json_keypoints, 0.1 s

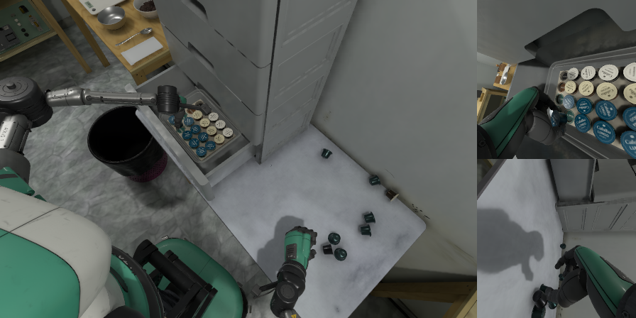R 434 -284 59, 58 -42 -70, 66 75 9, 26, tips 15 19 124, 15 76 125, 6 43 74, -10 40 65, -21 39 59. L 507 279 95, -26 9 -96, -82 -56 16, 13, tips 15 -27 124, 15 -66 125, 7 -45 63, -10 -43 56, -22 -42 51. Base. Camera 235 -205 850, 33 28 -90, 60 -80 -3
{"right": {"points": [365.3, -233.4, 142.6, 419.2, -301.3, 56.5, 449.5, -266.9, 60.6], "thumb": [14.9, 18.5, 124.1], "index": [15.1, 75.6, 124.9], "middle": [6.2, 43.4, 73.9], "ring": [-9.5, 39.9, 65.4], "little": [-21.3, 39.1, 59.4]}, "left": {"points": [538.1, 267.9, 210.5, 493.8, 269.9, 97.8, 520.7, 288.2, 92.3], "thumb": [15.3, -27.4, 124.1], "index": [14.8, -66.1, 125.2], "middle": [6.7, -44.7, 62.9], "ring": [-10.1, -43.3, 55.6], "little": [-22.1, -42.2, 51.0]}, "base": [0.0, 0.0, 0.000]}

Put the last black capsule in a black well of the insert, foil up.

{"right": {"points": [361.9, -245.9, 122.4, 418.2, -322.5, 45.6, 448.5, -287.7, 47.0], "thumb": [15.0, 18.3, 124.1], "middle": [6.3, 43.7, 73.7], "ring": [-9.5, 40.0, 64.9], "little": [-21.1, 39.1, 59.4]}, "left": {"points": [538.4, 265.1, 199.2, 500.0, 279.4, 86.0, 516.4, 291.0, 83.7], "thumb": [16.3, -37.2, 121.9], "index": [16.4, -55.4, 122.4], "ring": [-10.2, -43.5, 55.4], "little": [-21.7, -42.2, 51.1]}, "base": [0.2, 0.2, 0.000]}
